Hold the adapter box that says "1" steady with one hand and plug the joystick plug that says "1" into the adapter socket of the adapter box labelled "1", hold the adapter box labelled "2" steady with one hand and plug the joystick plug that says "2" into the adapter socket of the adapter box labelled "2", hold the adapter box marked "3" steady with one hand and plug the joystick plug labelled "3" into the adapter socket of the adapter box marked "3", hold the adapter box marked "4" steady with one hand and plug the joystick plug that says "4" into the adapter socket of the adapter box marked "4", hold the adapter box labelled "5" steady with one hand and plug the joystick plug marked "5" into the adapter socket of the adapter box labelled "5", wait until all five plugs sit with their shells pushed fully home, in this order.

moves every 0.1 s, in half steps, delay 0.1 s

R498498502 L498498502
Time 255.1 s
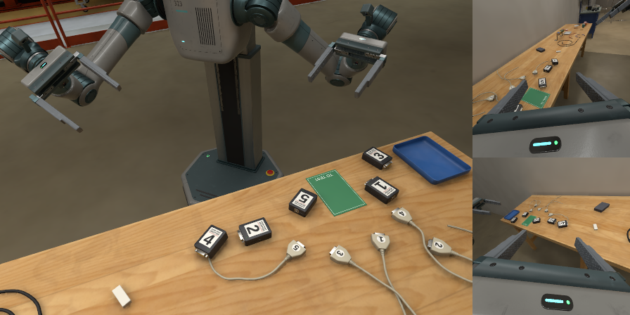C541 R408591410577547457438538431128e348619498 L555600435437538432426497567128e593639536

R498494502 L498492502
R500482502e500484500 L500480502e500484498
R500464504e500466500 L500464504e500466500
R500444504e500450498 L500446504e502450498
R498434504e500442496 L498436504e506442496
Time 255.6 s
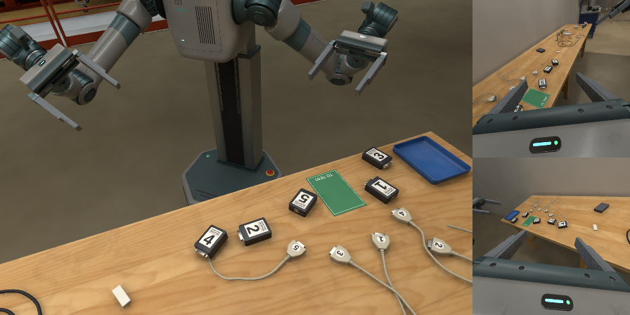C541 R408588410577547457438539431128e348617498 L555598435437538432426496567128e593637536

R498434504e500440496 L498434502e508440494
R498440502e500442498 L498440502e504442498
R500444502e500446500 L500444502e500444500
R500444502e500444500 L500442504e500446500
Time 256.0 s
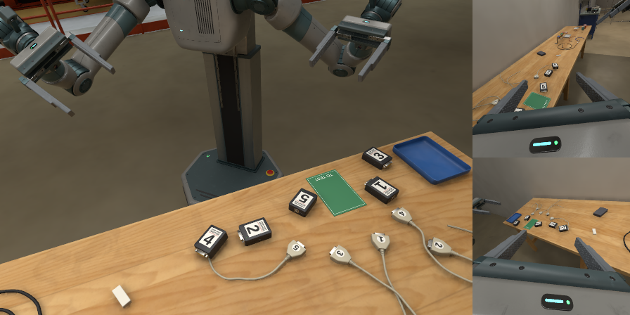C541 R408578410577547457438538431128e347607497 L555587435437538432426496567128e594627535

R500442504e500444500 L500442504e500446498
R498444504e500448500 L498444504e498448498
R498456504e502454504 L498456502e492454502
R498472502e502470504 L498472502e492468504
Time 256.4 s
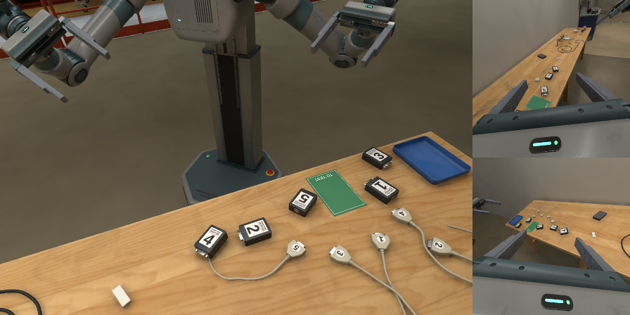C541 R408569410577547457438538431128e347598497 L555578435437538432426496567128e594618536

hold
hold
hold
L502504494500498500460
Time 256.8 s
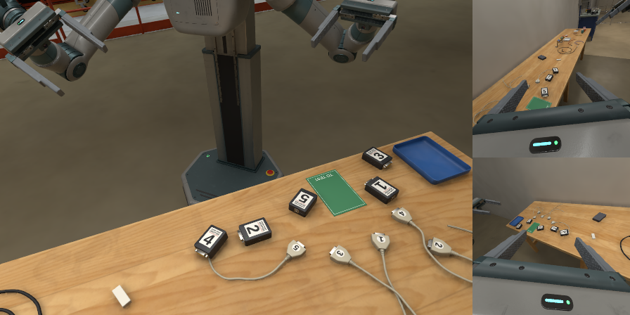C541 R408566410577547457438539431128e348594498 L555575435437538432426496567128e593614536

L503514484502496498460
L508534465506494496460
L513552447510490493474
L518570427512486493500
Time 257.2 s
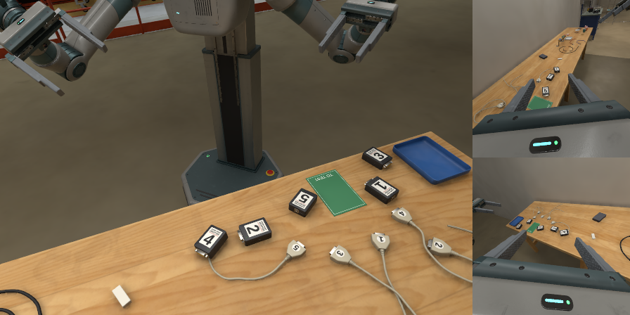C541 R408566410577547457438539431128e348594498 L556578432438539432425496566087e593614535

L519582415514482493500
L521588407514480491500
L522592405514480491500
L522592405513480489500
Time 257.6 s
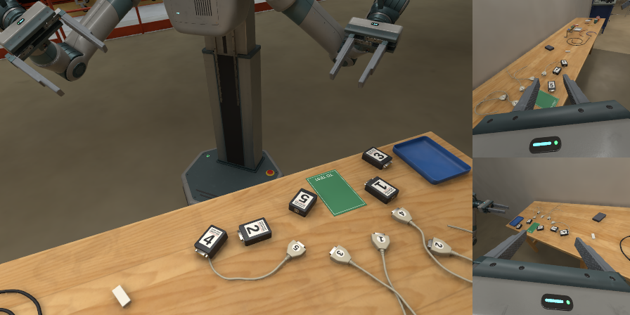C541 R408566410577547457438538431128e348594498 L559591419445546430420494559062e593615530

L522592405514480491500
L522592405513478489500
L522592403514478491500
L524592404513478489500
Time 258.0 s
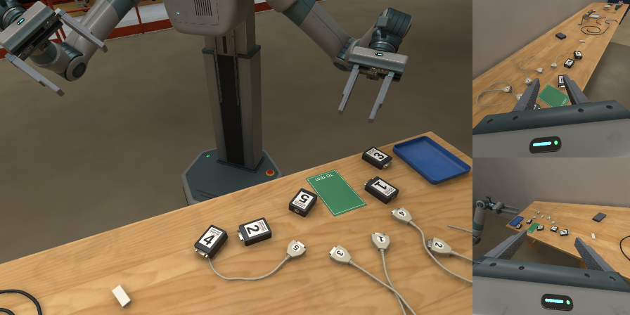C541 R408566410577547457438538431128e348594498 L563606402455554429413494550062e593616522

L524592404512478491500
L524592404511478489500
L524592404512478491500
L524590404511478489500
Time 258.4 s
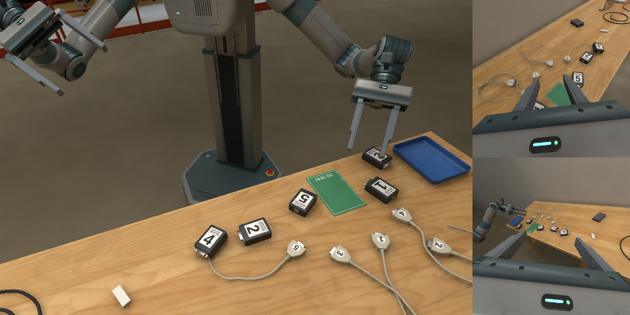C541 R408566410577547457438538431128e348594498 L567622386467561429408495539062e592618511

L522590405512478491500
L521582413510480491500
L519572423508482492500
L515554443506484494500
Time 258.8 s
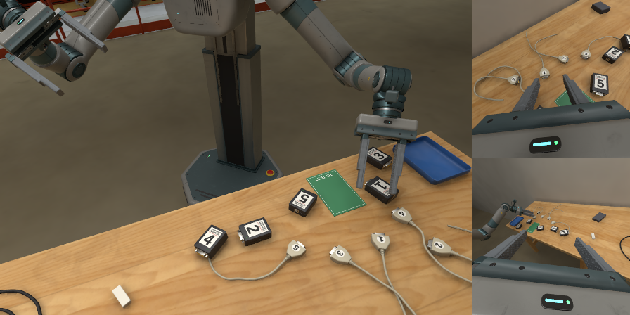C541 R408566410577547457438538431128e348594498 L571638370478568430404497527062e589619498

L510536461
L505516480502494496500
L502506492
hold
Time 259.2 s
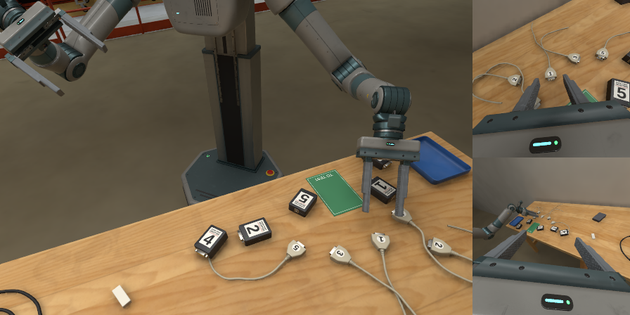C541 R408566410577547457438539431128e348594498 L573645362484570430402499521062e585620491

hold
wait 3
L500494504
hold
L500494504
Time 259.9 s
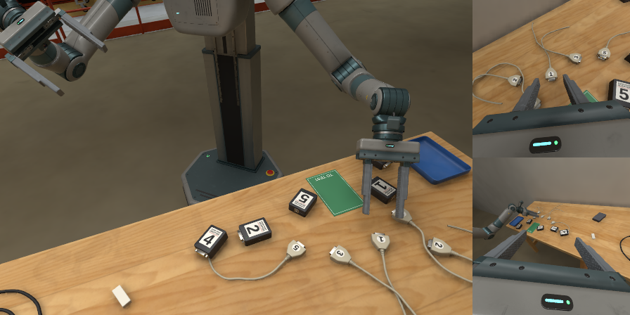C541 R408566410577547457438539431128e348594498 L573646361485570431402500520062e585620491

hold
hold
L498502496e489506491
L495512488
L492528474
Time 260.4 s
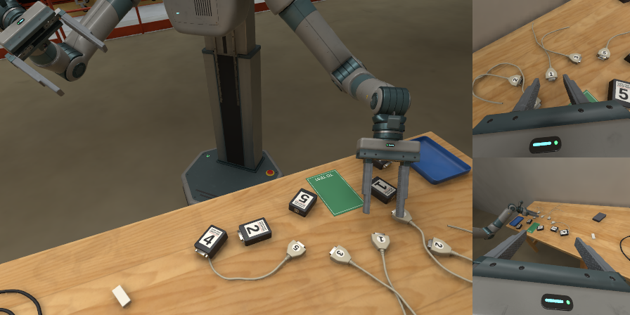C541 R408566410577547457438539431128e348594498 L573646361485570431402500520062e585620491

L490540461
L489546457
L490542459500498500500
L492532470
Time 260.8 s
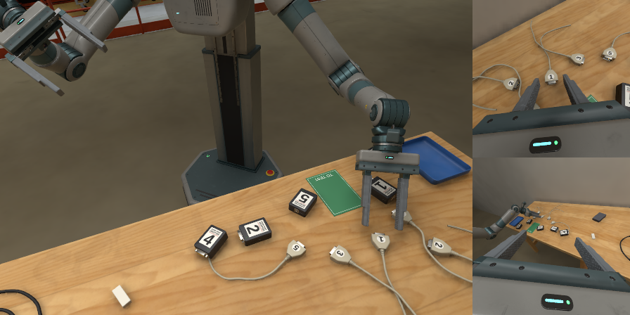C541 R408566410577547457438538431128e348594498 L572652356485571431402500521062e582621486

L495518482
L498506492500500500500
L498500498
hold
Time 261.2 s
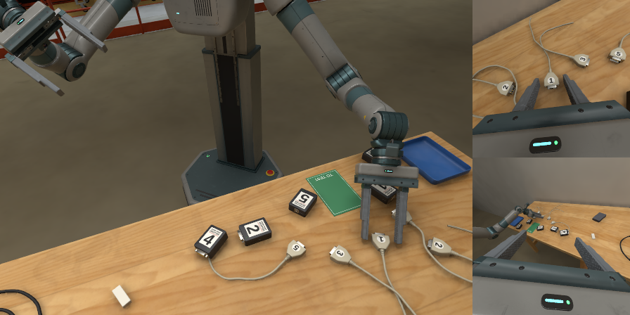C541 R408566410577547457438538431128e348594498 L571656351486571431402500520062e579622482

L498498502500500500460
L500498502500500500460
L500496502500500500460
L500496502500500500490
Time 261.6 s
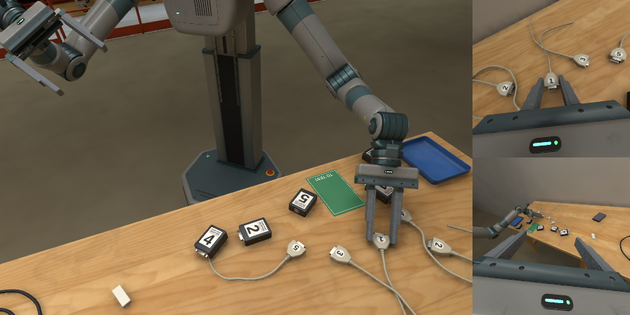C541 R408566410577547457438539431128e348594498 L571656351486571431402499520038e579622482

R500500504498500500460 L498496502500500500490
R506502502496498502460 L498490502500500500490
R516504499494496504460 L498482502
R532510494489490511460 L498466504498502500500
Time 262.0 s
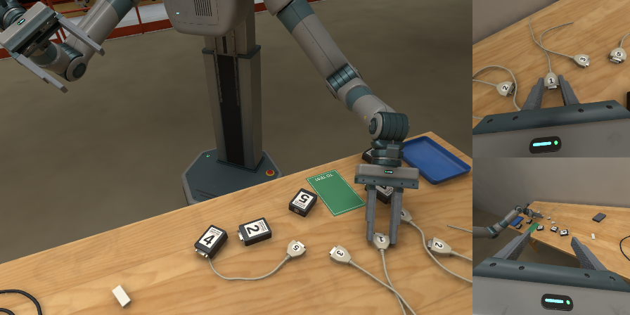C541 R408566410577547457438538431092e348595498 L571656351485571431402499520038e579622482

R549516489483486515460 L496450504498504498500
R565524484477482519476 L490428509498510496500
R575528482473478522500 L483410511498516494500e527472490
R581532479469476524500 L473394516493524490500
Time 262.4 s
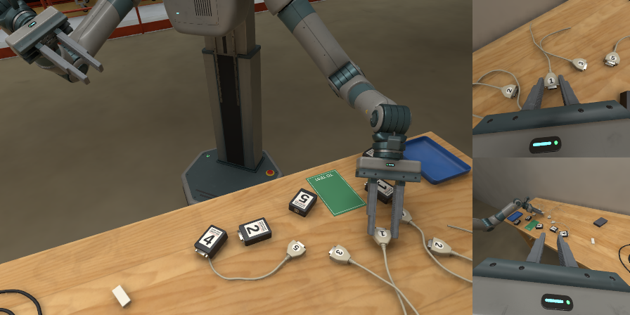C541 R415569408577549458441527424030e351595495 L570650351485571431402500522038e582620482

R585532477469474526500 L463386522493532488500
R585532477469474526500e550500467 L451384527491536484500
R585530477469474526500 L442388533489538485500
R583530479469474524500 L428400540489538485500
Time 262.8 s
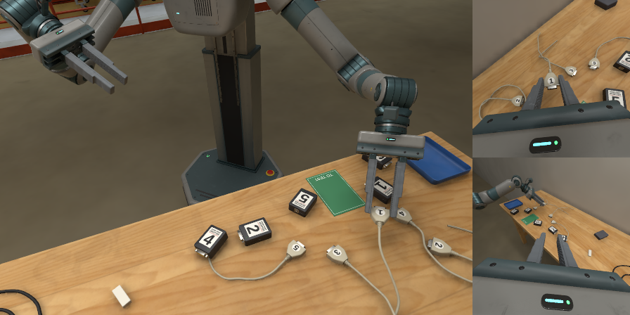C541 R429574404575553461451506413030e358594491 L565632354479570431407508537038e588613481

R579530479469472524500 L417410549489540485500
R575528482469472524500 L405420554487538487500
R573526482471472524500 L399428558487538487500
R571526484471472524500 L395436558485538487500e510488495
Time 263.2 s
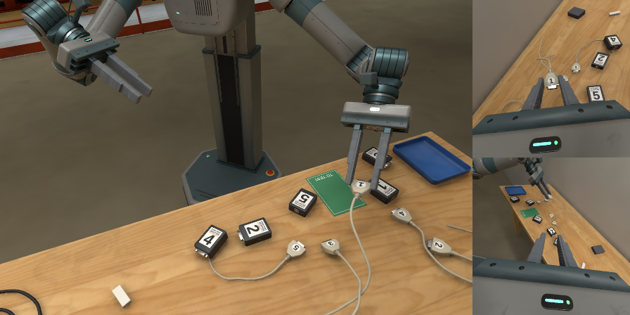C541 R443580400574557463466484407030e365594486 L553617361471568432418519555038e594607481

R569526482471472522500 L395442560485538487500e508488492
R569526482471472522500 L397452560485538487500e504492492
R569524482471470522500 L397460560483538487500e504490494
R569524484471470522500 L397472558481538485500e502494496
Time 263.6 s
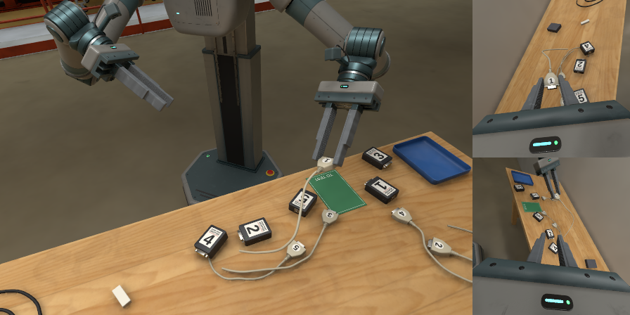C541 R455584396572560466485465407030e371591481 L535607370462565434433530568038e596605481

R569526484471470522500 L397480560481538485500e500498496
R567526484471470522500 L399484558479538487500
R565526482473472520500 L401484558479538487500
R565530482477476517500 L401486556479536487500
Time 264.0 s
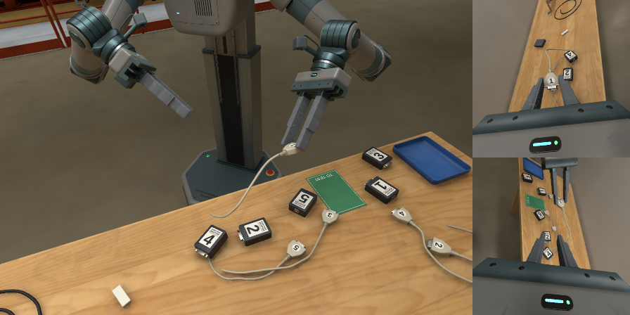C541 R466589393570564468506450414030e379588477 L519604379454562436452543576038e596604480

R561534482483480513500e555492481 L405488552479534489500
R555534483488488509500 L416494541483528491500
R545534483494494504500 L431498526486522493500
R533528488 L451502513492516494500
